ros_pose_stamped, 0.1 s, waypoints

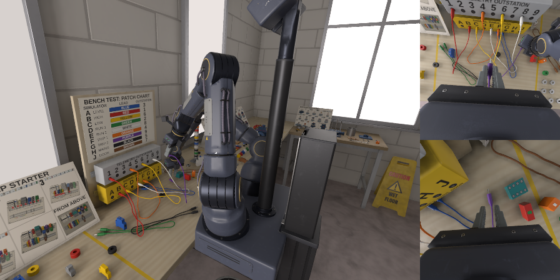R 592 -202 60, 26 -11 -96, -41 -91 0, 20. L 444 -5 303, 47 0 -88, 0 -100 0, 11. Base. Camera -167 678 679, 47 -82 -32, -86 -51 4
right_pose: {position: {x: 0.5916, y: -0.2025, z: 0.0604}, orientation: {x: 0.968, y: -0.209, z: 0.138, w: 0.029}}
right_gripper: {position: 0.0200}
left_pose: {position: {x: 0.4445, y: -0.0049, z: 0.3032}, orientation: {x: -0.970, y: 0.001, z: -0.243, w: 0.001}}
left_gripper: {position: 0.0106}
base: {forward: 0.0000, left: 0.0000, turn_left: 0.000}

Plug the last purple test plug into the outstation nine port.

right_pose: {position: {x: 0.6016, y: -0.2078, z: 0.0377}, orientation: {x: 0.970, y: -0.184, z: 0.159, w: 0.029}}
left_pose: {position: {x: 0.4448, y: -0.0051, z: 0.3028}, orientation: {x: -0.970, y: 0.001, z: -0.243, w: 0.001}}
left_gripper: {position: 0.0002}
base: {forward: -0.0001, left: 0.0000, turn_left: 0.000}
